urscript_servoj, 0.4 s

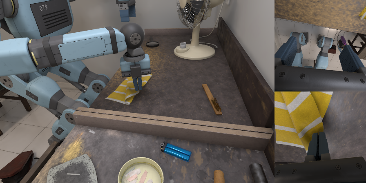R joints 69 46 -72 83 -105 89 -73, 682 -363 41, 3 1 -100, 95 30 4, 2. L joints 92 12 -84 90 92 -96 78, 564 -32 211, 0 0 -100, 0 -100 0, 94. Torso joints 163. Camera 836 -865 357, -25 80 -55, 96 25 -8
servoj([1.1983, 0.8091, -1.2517, 1.4530, -1.8360, 1.5463, -1.2697]) # right
rq_move(250) # right
servoj([1.6131, 0.2098, -1.4679, 1.5749, 1.6136, -1.6826, 1.3699]) # left
rq_move(0) # left
set_torso([0.163])

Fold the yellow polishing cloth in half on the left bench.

servoj([1.1218, 1.0512, -1.1896, 1.8079, -1.8818, 1.3781, -1.1568]) # right
rq_move(255) # right
